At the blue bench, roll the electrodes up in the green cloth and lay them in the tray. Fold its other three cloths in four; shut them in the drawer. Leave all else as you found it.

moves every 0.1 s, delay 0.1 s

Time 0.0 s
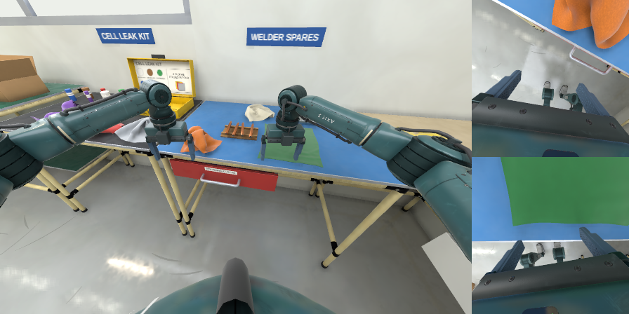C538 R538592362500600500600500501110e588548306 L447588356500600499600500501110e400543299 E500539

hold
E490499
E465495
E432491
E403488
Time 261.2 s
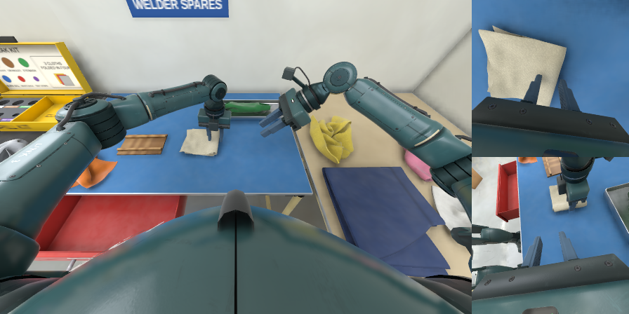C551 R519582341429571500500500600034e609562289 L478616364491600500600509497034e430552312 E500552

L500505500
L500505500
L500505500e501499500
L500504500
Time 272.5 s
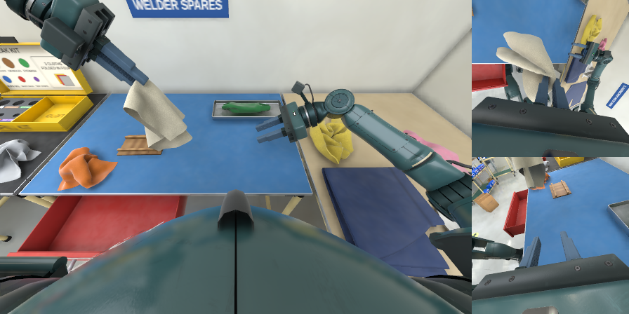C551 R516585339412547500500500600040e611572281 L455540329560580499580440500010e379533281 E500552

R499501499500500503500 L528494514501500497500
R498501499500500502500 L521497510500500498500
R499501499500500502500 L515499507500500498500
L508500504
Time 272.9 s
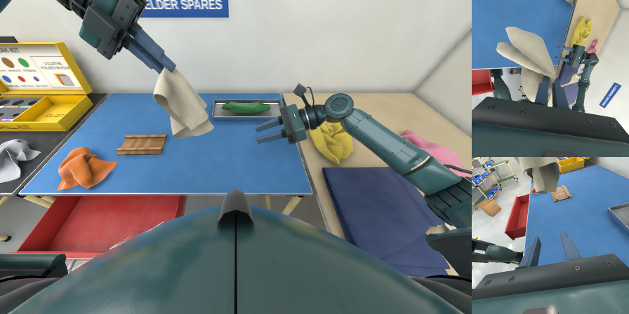C551 R515585339410543500500500600040e610573280 L467537335563577500577437500010e386531289 E500552

hold
hold
hold
hold
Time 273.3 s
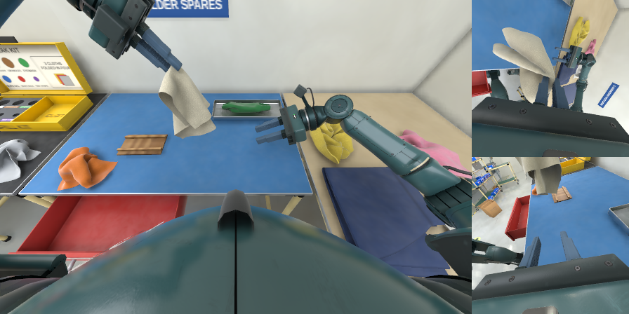C551 R515585339409542500500500600040e611574280 L469537336564577500577436500010e387531290 E500552

hold
hold
hold
hold
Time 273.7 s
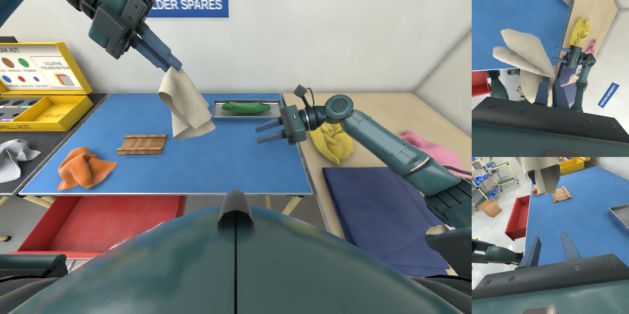C551 R515585339409542500500500600040e611574280 L469537336564577500577436500010e387531290 E500552

hold
hold
hold
hold
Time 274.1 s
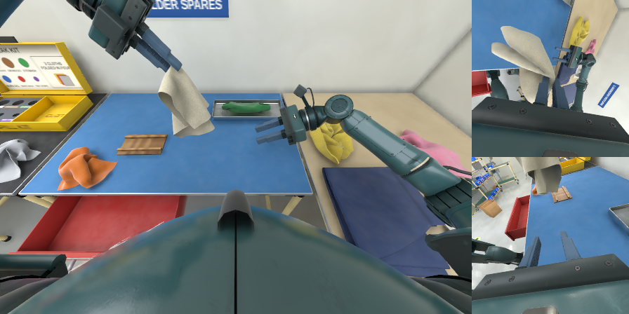C551 R515585339409542500500500600040e611574280 L469537336564577500577436500010e387531290 E500552

hold
hold
hold
hold
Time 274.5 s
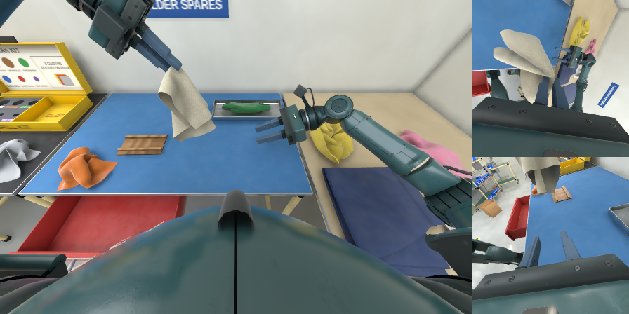C551 R515585339409542500500500600040e611574280 L469537336564577500577436500010e387531290 E500552

hold
hold
hold
hold
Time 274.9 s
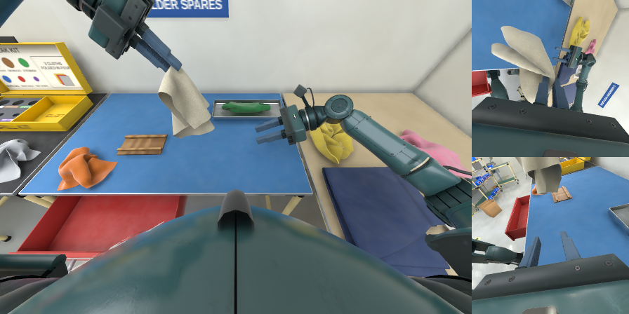C551 R515585339409542500500500600040e611574280 L469537336564577500577436500010e387531290 E500552

hold
hold
hold
hold
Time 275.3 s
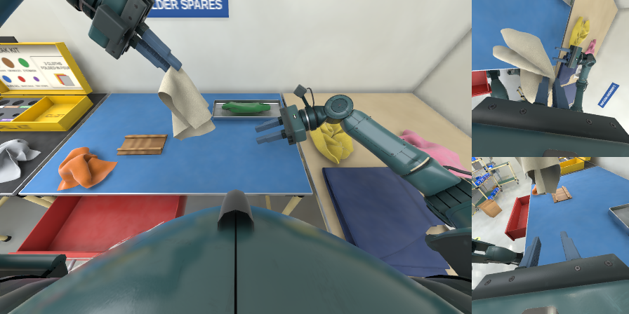C551 R515585339409542500500500600040e611574280 L469537336564577500577436500010e387531290 E500552

hold
hold
hold
hold
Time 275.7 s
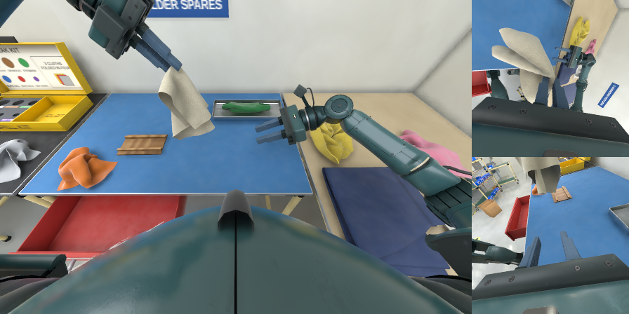C551 R515585339409542500500500600040e611574280 L469537336564577500577436500010e387531290 E500552

hold
hold
hold
hold
